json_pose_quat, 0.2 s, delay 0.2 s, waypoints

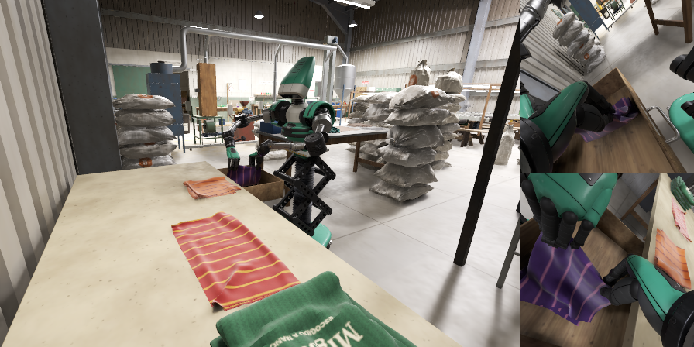R 479 -75 821, 1 -15 -99, 2 99 -15, 0, tips 15 37 125, 22 50 126, 5 51 127, -13 47 121, -27 49 109. L 337 -42 819, 0 -20 -98, 1 98 -20, 0, tips 12 -38 124, 22 -49 125, 1 -50 126, -12 -48 122, -27 -49 109. Base. Camera 1116 1373 1268, -47 -83 -29, -87 49 1
{"right": {"position": [0.479, -0.075, 0.821], "rotation": [0.003, 0.008, 0.997, -0.074], "gripper": 0.000, "thumb": [0.015, 0.037, 0.125], "index": [0.022, 0.050, 0.126], "middle": [0.005, 0.051, 0.127], "ring": [-0.013, 0.047, 0.121], "little": [-0.027, 0.049, 0.109]}, "left": {"position": [0.337, -0.042, 0.819], "rotation": [0.001, 0.003, 0.995, -0.099], "gripper": 0.000, "thumb": [0.012, -0.038, 0.124], "index": [0.022, -0.049, 0.125], "middle": [0.001, -0.050, 0.126], "ring": [-0.012, -0.048, 0.122], "little": [-0.027, -0.049, 0.109]}, "base": [0.000, 0.000, 0.000]}

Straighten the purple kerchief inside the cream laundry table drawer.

{"right": {"position": [0.479, -0.071, 0.816], "rotation": [0.004, 0.008, 0.997, -0.074], "thumb": [0.020, 0.077, 0.103], "index": [0.018, 0.027, 0.114], "middle": [0.005, 0.036, 0.119]}, "left": {"position": [0.336, -0.038, 0.815], "thumb": [0.020, -0.076, 0.103], "index": [0.019, -0.027, 0.114], "middle": [0.005, -0.038, 0.119], "ring": [-0.012, -0.047, 0.122]}}
